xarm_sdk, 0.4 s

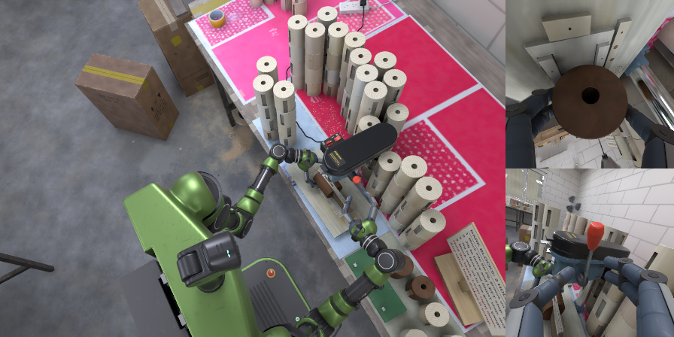R 543 67 1081, 49 87 -4, 81 -44 40, 41, tips 0 -30 145, 12 28 146, -12 28 146. L 558 274 808, 29 -73 -62, 91 1 41, 74, tips 0 45 145, 12 -46 146, -12 -46 146. Base. Camera 153 -191 2319, 10 41 -91, 86 -49 -13
right.set_servo_cartesian([542.9, 66.5, 1081.2, 95.1, -66.4, 146.0])
right.set_gripper_position(273)
right.move_thumb(0.0, -29.7, 145.2)
right.move_index(11.5, 27.9, 146.2)
right.move_middle(-11.5, 28.1, 146.2)
left.set_servo_cartesian([558.1, 274.4, 807.7, 146.2, 41.8, 66.8])
left.set_gripper_position(502)
left.move_thumb(0.0, 45.3, 144.9)
left.move_index(11.5, -46.4, 146.4)
left.move_middle(-11.5, -46.0, 146.3)
base.move(0.0, 0.0, 0.0)

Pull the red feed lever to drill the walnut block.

right.set_servo_cartesian([561.8, 107.7, 1123.0, 90.3, -63.1, 154.9])
right.set_gripper_position(223)
right.move_thumb(0.0, -25.7, 145.2)
right.move_index(11.5, 23.9, 146.2)
right.move_middle(-11.5, 24.1, 146.2)
left.set_servo_cartesian([557.6, 273.8, 806.9, 146.4, 41.9, 66.9])
left.set_gripper_position(400)
left.move_thumb(0.0, 13.0, 138.3)
left.move_index(11.5, -19.3, 142.6)
left.move_middle(-11.5, -18.9, 142.4)
base.move(0.2, 0.1, 0.0)
